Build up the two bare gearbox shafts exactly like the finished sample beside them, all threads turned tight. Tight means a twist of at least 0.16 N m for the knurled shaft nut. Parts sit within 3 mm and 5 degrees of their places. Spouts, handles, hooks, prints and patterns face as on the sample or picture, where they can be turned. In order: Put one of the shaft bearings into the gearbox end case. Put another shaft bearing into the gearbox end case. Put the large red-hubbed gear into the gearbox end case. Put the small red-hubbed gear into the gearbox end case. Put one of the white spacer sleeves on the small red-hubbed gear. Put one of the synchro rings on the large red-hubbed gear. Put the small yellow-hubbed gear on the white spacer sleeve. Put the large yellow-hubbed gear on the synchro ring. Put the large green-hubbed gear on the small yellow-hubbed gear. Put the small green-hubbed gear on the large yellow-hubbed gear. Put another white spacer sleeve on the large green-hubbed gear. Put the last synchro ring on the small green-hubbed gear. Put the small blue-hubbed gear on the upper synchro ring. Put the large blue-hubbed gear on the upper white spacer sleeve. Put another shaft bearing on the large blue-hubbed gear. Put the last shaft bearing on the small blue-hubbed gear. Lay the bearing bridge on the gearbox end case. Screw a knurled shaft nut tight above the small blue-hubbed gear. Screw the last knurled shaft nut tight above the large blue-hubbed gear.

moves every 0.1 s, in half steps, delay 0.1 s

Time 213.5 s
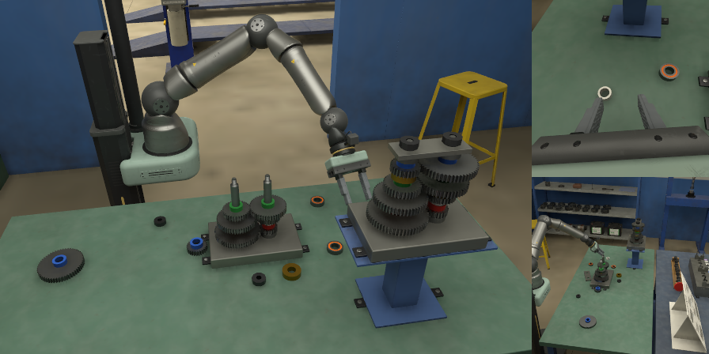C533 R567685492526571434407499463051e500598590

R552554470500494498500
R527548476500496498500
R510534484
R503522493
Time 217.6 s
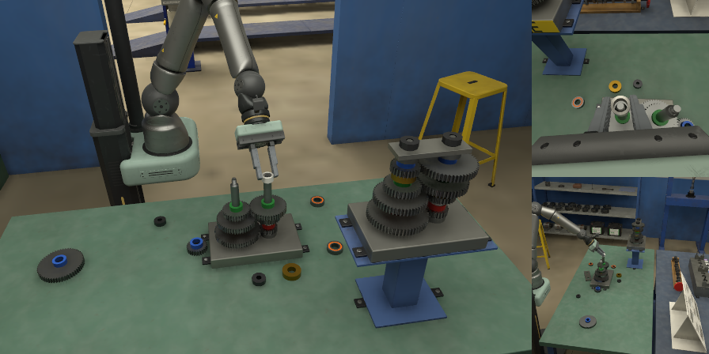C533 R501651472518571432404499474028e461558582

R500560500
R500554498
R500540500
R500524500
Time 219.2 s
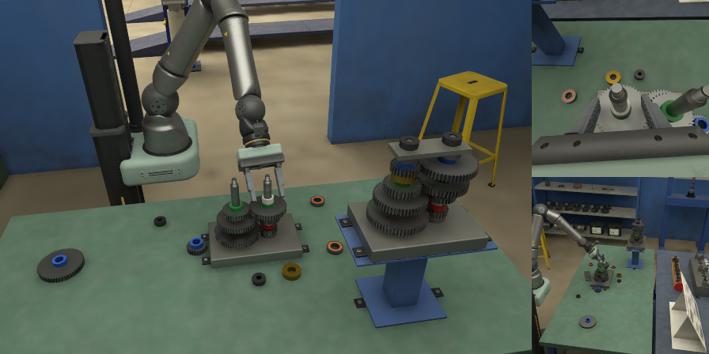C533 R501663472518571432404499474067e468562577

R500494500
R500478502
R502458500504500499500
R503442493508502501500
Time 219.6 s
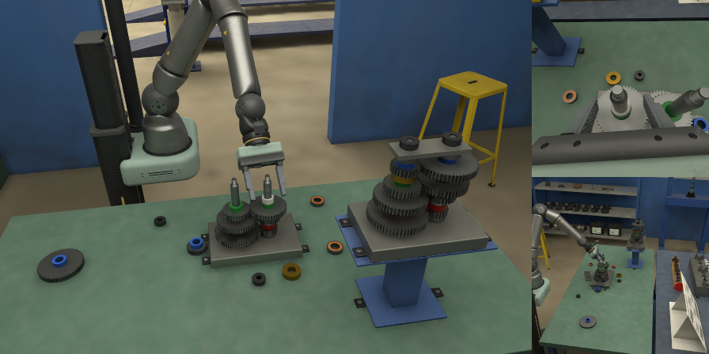C533 R501660473518571432404499473067e465560578

R508446485515502504500
R514468474525504506500
R516494461531506507500
R520518457533504507500
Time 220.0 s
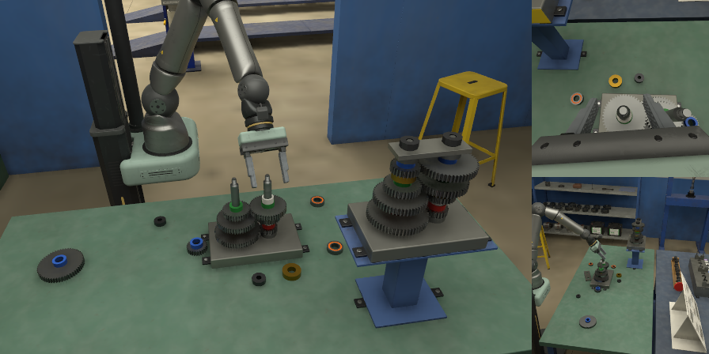C533 R504651467513583445403500477067e459558569

R524536456535504507500
R523548452535506507500
R521556454535506507500
R521564454535504507500
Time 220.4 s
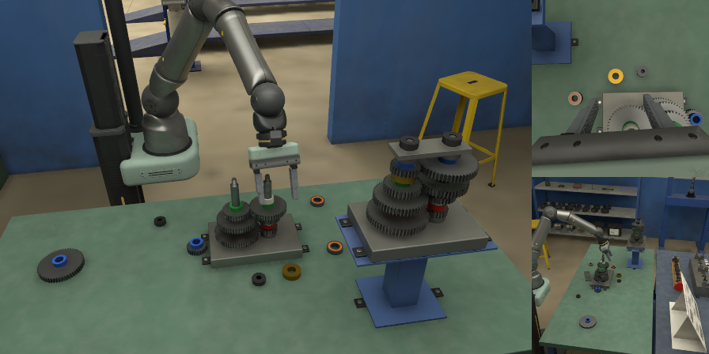C533 R508659458507594466402500480067e468569549

R521574454533504507500
R520584458531504505500
R517590463527504504500
R512596470521504503500
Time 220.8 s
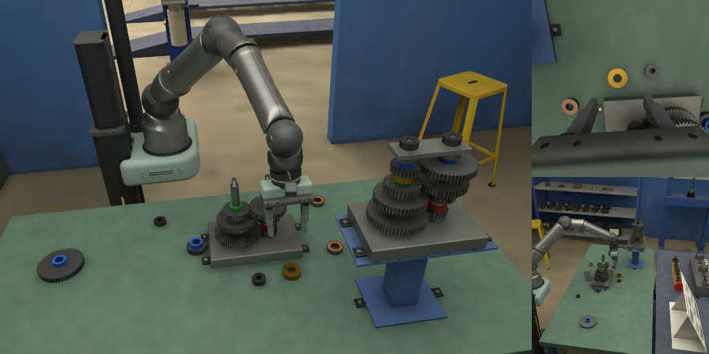C533 R512676448502600491401500484067e475589528

R509594482512502502500
R507576491506500501500
R501556496
R500536500
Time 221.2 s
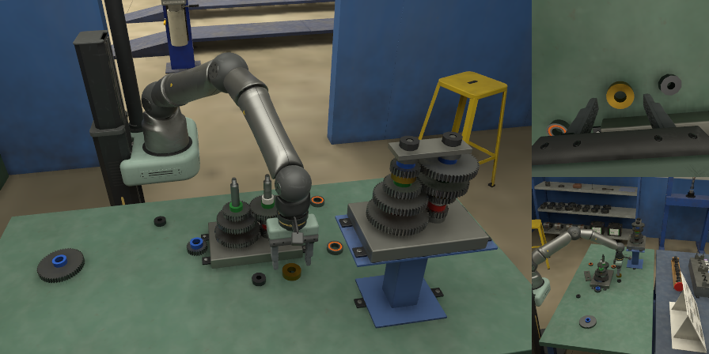C533 R514696445500600500401500485067e478602520

R500518502
R500506500
hold
R500500500
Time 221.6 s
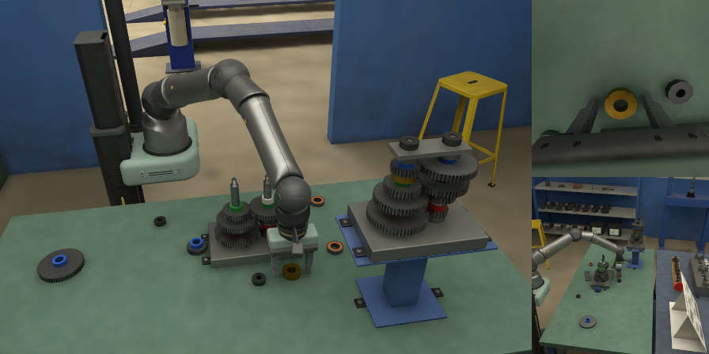C533 R514699445500600500401500485067e478603519

hold
R500500500500500500460
R500500500500500500460
R500500500500500500460
R500500500500500500490
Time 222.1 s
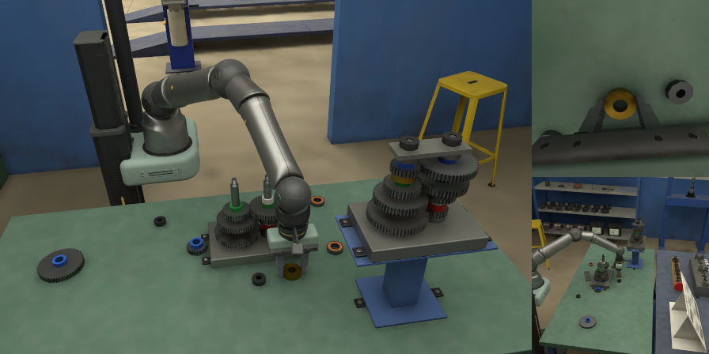C533 R514699445500600500401500485045e478603519

R500492500500500500490
R500476500500500500490
R498452500
R496426503
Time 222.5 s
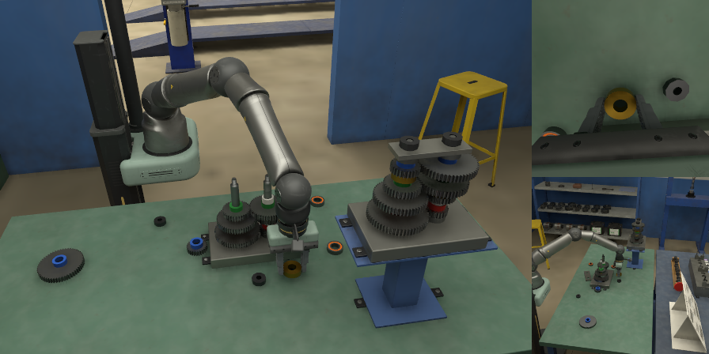C533 R514691445500600500401500485045e477601520

R495408505
R491398507
R485398510
R480398515
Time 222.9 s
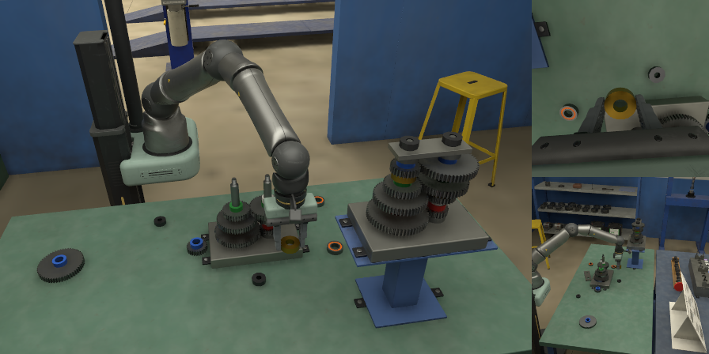C533 R512672446500600500401500485045e473590525

R471404523
R460410532
R448420540
R439434548
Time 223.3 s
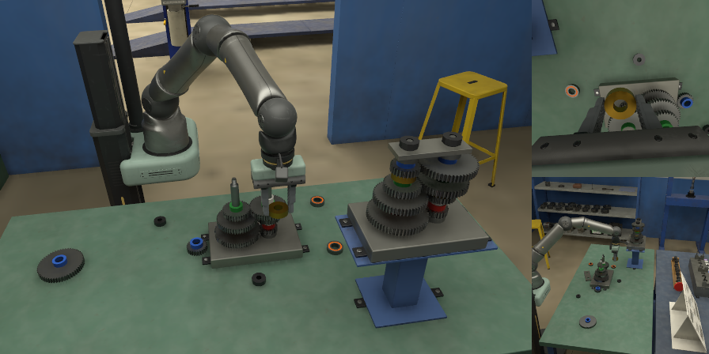C533 R503652453500600499401500485045e466575534

R430448555
R426462558
R430476555
R442490545
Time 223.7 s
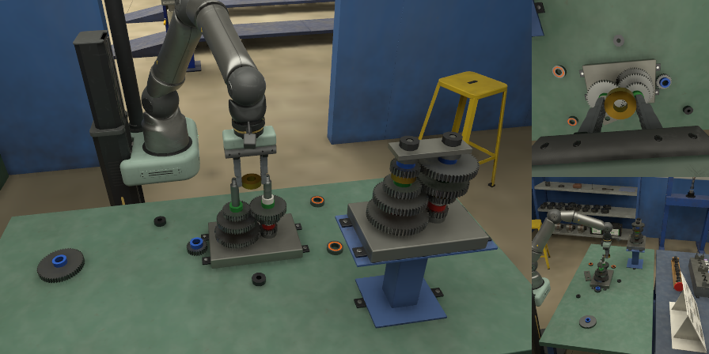C533 R488643466500600499401500485045e454561547

R458500533
R475502520
R485502510
hold
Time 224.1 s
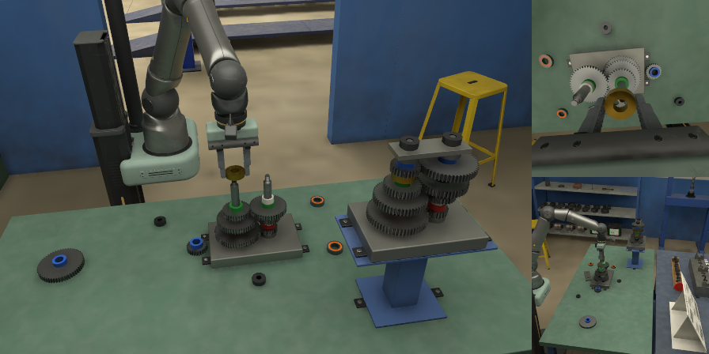C533 R481643471500600500401500485045e449558551

hold
hold
R500512502
R498528502
R500540500
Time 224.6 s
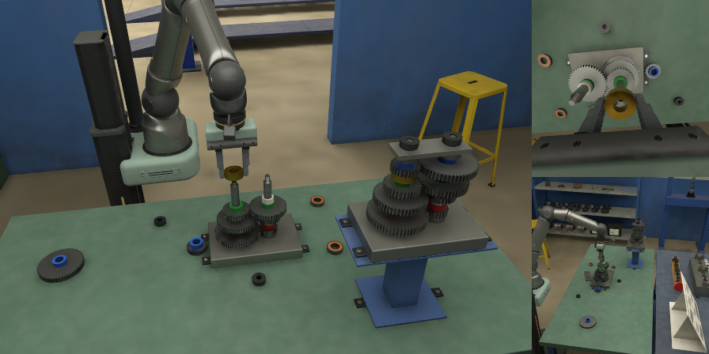C533 R481645471500600500401500485045e450558551

R500546500
R500554500
R500560500
R500552500
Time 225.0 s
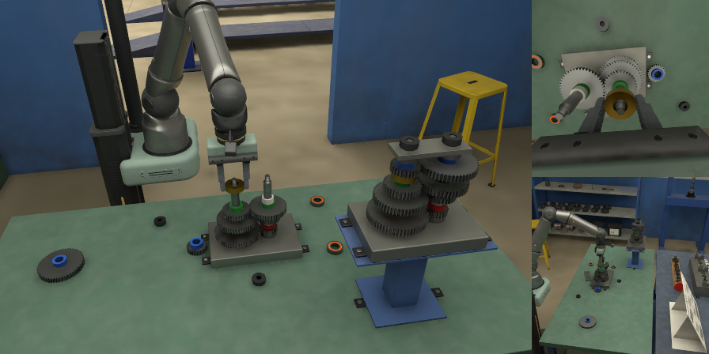C533 R481658471500600500401500485045e453561548

R500538500
R500524500
R500514500
R500506502
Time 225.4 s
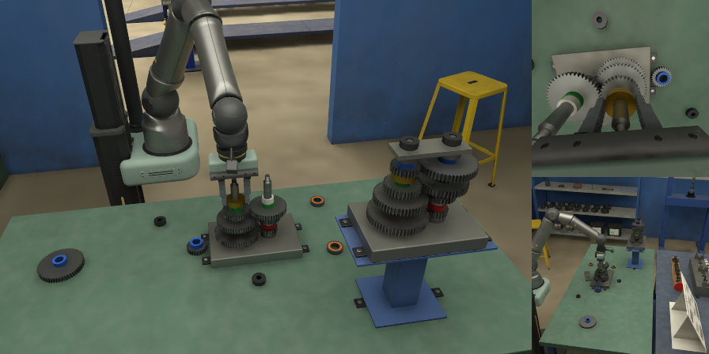C533 R481665471500600500401500485045e455562546

hold
R500500500
hold
R500500500500500500515
hold
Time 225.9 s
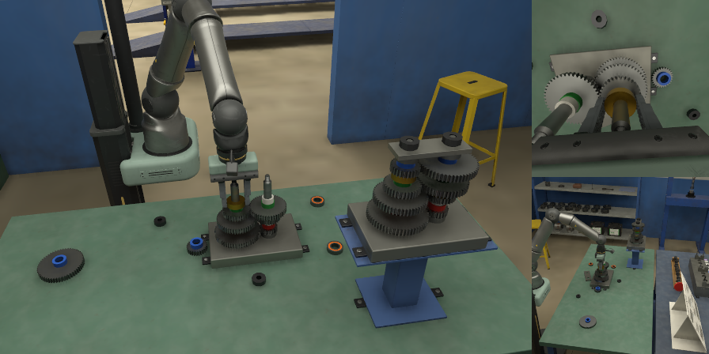C533 R481665471500600500401500485059e455562546

hold
hold
R498500502
R497496519
R494490537
